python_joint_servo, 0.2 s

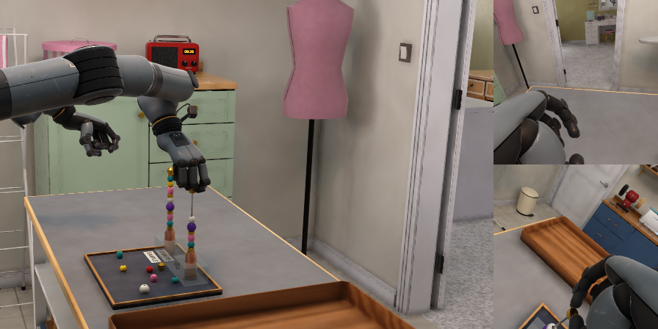R joints 100 36 -95 68 -100 99 -50, 621 -95 212, 8 2 -100, 17 -99 -1, 1, tips 17 32 107, 25 56 109, 6 44 69, -13 41 61. L joints 48 111 -72 138 32 -34 122, 530 293 213, 26 -42 -87, -86 -51 -1, 10, tips 17 -28 107, 26 -64 109, 6 -44 75, -13 -40 66. Torso joints 709. Base. Camera 78 -1494 640, 42 88 -23, 90 -43 4
right.servo_j([1.749, 0.624, -1.660, 1.187, -1.742, 1.731, -0.864])
right.gripper.move(0.001)
right.move_thumb(0.017, 0.032, 0.107)
right.move_index(0.025, 0.056, 0.109)
right.move_middle(0.006, 0.044, 0.069)
right.move_ring(-0.013, 0.041, 0.061)
left.servo_j([0.842, 1.939, -1.249, 2.405, 0.567, -0.591, 2.132])
left.gripper.move(0.010)
left.move_thumb(0.017, -0.028, 0.107)
left.move_index(0.026, -0.064, 0.109)
left.move_middle(0.006, -0.044, 0.075)
left.move_ring(-0.013, -0.040, 0.066)
torso.move(0.709)
base.move(0.000, 0.000, 0.000)

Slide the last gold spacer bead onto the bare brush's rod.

right.servo_j([1.747, 0.639, -1.663, 1.227, -1.762, 1.709, -0.819])
right.gripper.move(0.000)
right.move_thumb(0.018, 0.034, 0.106)
right.move_index(0.025, 0.055, 0.107)
left.servo_j([0.842, 1.940, -1.249, 2.406, 0.566, -0.592, 2.133])
left.move_index(0.025, -0.064, 0.109)
left.move_middle(0.006, -0.044, 0.074)
